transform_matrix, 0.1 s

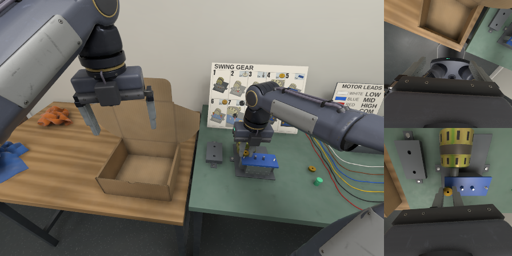R 420 -271 89, 1 0 -100, -21 -98 0, 20. L 369 77 300, 0 0 -100, 0 -100 0, 110. Base. Camera 56 -16 535, 76 -14 -64, -18 -98 0
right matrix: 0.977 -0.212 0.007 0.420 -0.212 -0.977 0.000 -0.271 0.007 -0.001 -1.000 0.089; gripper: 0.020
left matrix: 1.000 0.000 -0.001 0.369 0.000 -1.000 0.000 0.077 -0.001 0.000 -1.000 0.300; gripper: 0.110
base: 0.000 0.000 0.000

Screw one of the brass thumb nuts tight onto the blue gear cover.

right matrix: 0.977 -0.212 -0.004 0.420 -0.212 -0.977 -0.007 -0.270 -0.002 0.007 -1.000 0.085; gripper: 0.000
left matrix: 1.000 0.000 0.000 0.369 0.000 -1.000 0.000 0.078 0.000 0.000 -1.000 0.300
